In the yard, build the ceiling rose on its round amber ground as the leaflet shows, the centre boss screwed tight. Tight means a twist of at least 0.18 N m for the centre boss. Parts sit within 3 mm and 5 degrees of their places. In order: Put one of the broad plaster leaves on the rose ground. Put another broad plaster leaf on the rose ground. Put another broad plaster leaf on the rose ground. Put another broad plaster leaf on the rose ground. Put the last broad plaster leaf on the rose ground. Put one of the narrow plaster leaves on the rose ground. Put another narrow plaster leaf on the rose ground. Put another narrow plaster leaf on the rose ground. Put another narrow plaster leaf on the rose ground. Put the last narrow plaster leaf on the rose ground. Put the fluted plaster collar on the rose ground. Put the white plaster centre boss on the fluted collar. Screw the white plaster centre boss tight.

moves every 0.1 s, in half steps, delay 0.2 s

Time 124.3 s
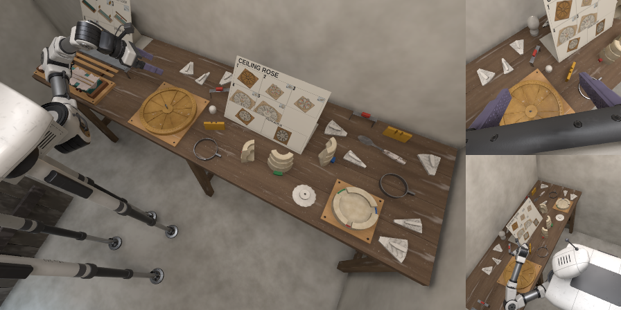C563 R421656430561575525552486416110e315658443

B500460500
B501458501
B501457501
B501455500
B501454500
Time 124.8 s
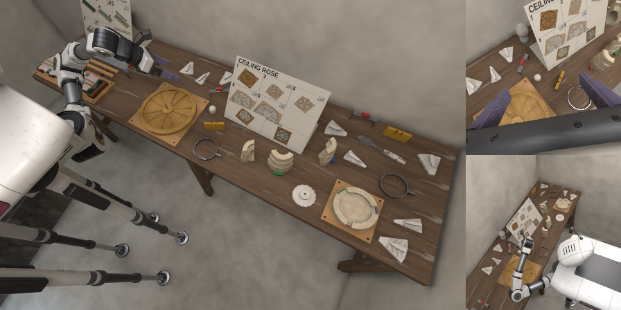C563 R441656419561575525552486416110e333658433

B501453500
B501453500
B501453500
B501453500
B501453500
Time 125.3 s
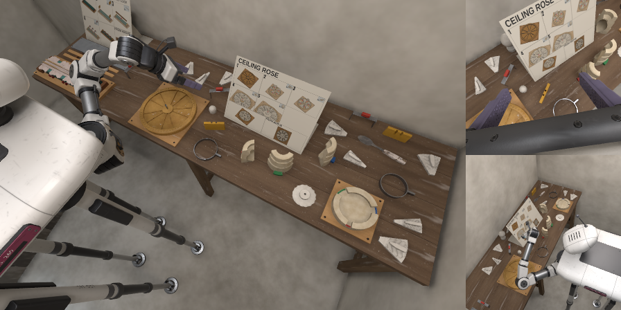C563 R460656408561575525552486416110e354658421

B501454500
B501456500
B501457500
B501458500
B501460500
